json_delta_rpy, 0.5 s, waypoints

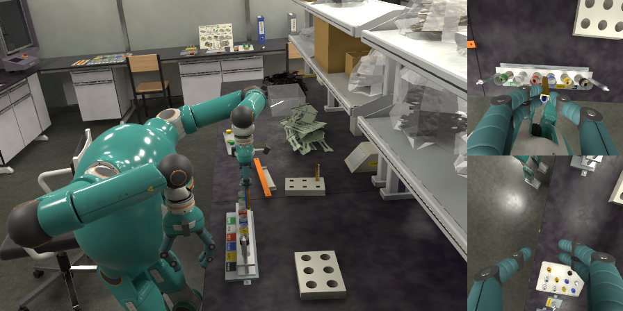R 360 -398 1101, 0 0 -100, 85 53 0, 42, tips 0 -30 146, 12 29 146, -12 29 147. L 367 73 1049, -2 1 -100, 28 -96 -2, 7, tips 0 13 145, 12 -12 146, -12 -11 146. Base. Camera 713 -1073 1702, -29 86 -42, 96 28 -8

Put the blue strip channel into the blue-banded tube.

{"right": {"position": {"x": 0.0, "y": 0.1, "z": 0.0}, "thumb": {"thumb_x": 0.0, "thumb_y": 0.8, "thumb_z": -0.3}, "index": {"index_x": 0.0, "index_y": 0.1, "index_z": -0.1}, "middle": {"middle_x": 0.0, "middle_y": -0.1, "middle_z": 0.1}}, "left": {"position": {"x": -13.9, "y": -27.3, "z": -5.7}, "rotation": {"roll": -0.2, "pitch": 0.1, "yaw": 0.1}, "grip": 0.00, "thumb": {"thumb_x": 0.0, "thumb_y": -3.7, "thumb_z": -1.4}, "index": {"index_x": 0.0, "index_y": 3.1, "index_z": -1.2}, "middle": {"middle_x": 0.0, "middle_y": 3.3, "middle_z": -1.2}}, "base": {"forward": 0.0, "left": 0.1, "turn_left": 0.0}}
